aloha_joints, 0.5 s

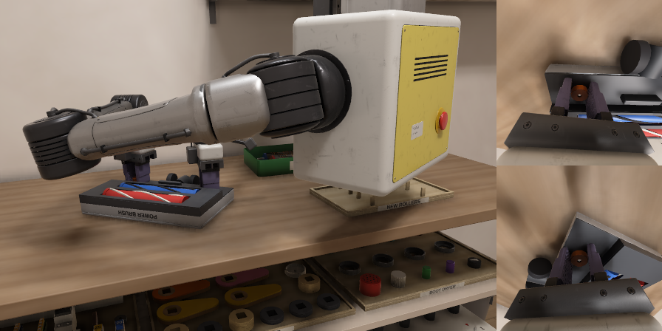R joints 88 4 -98 108 85 -82 -133, 367 92 46, 1 1 -100, -84 54 0, 27. L joints 76 35 -79 95 79 -93 161, 554 164 46, 0 -1 -100, -97 -22 0, 27. Torso joints 243. Base. Camera -334 731 352, 64 -72 -27, -75 -66 -3
[1.324, 0.615, -1.387, 1.650, 1.380, -1.619, 2.807, 0.28, 1.535, 0.071, -1.715, 1.884, 1.482, -1.435, -2.319, 0.29, 0.243, 0.000, 0.000, 0.000]

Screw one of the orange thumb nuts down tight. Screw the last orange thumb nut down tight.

[1.323, 0.614, -1.387, 1.649, 1.379, -1.618, 2.805, 0.00, 1.533, 0.069, -1.715, 1.882, 1.481, -1.440, -2.117, 0.00, 0.244, 0.000, 0.000, 0.000]
